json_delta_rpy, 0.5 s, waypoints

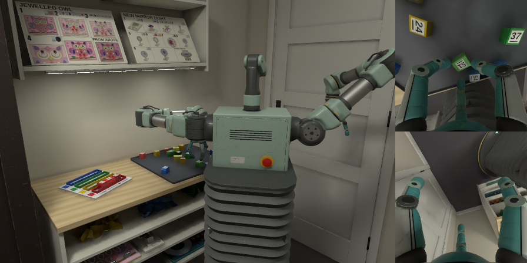R 347 -363 238, 0 0 -100, 0 100 0, 142, tips 0 -82 147, 71 41 147, -71 41 147. L 380 275 64, 0 0 -100, 85 -52 1, 46, tips 0 31 147, 27 -15 147, -26 -16 146. Base. Camera -1050 -6 584, 95 19 -25, 20 -98 -1

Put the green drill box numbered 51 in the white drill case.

{"right": {"position": {"x": -0.1, "y": -0.1, "z": 0.0}, "rotation": {"roll": 0.0, "pitch": -0.1, "yaw": 0.0}}, "left": {"position": {"x": 2.0, "y": -1.8, "z": -17.9}, "rotation": {"roll": 0.3, "pitch": 0.4, "yaw": 2.0}, "thumb": {"thumb_x": 0.0, "thumb_y": -0.7, "thumb_z": -0.6}, "index": {"index_x": 0.1, "index_y": 0.0, "index_z": -0.1}, "middle": {"middle_x": -0.1, "middle_y": -0.1, "middle_z": -0.1}}}
